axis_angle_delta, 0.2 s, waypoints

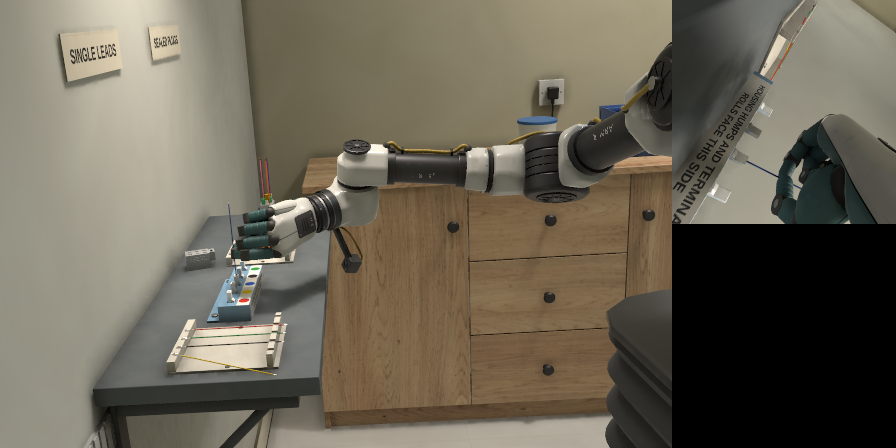R 591 -486 933, 98 -14 -15, 14 99 2, 0, tips 17 41 106, 19 52 108, 7 44 67, -10 40 60, -21 40 54. Base. Camera 486 580 1267, -5 -96 -28, -99 8 -7

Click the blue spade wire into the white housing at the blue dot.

position: -0.1 -0.1 -0.3; rotation: 0.46 0.89 0.07 0.3; thumb: 0.3 1.5 -1.0; index: 0.3 -1.4 -1.0; middle: 0.0 0.0 -0.3; ring: 0.0 0.1 -0.3; little: 0.1 0.1 -0.1
base: 0.0 0.0 0.0
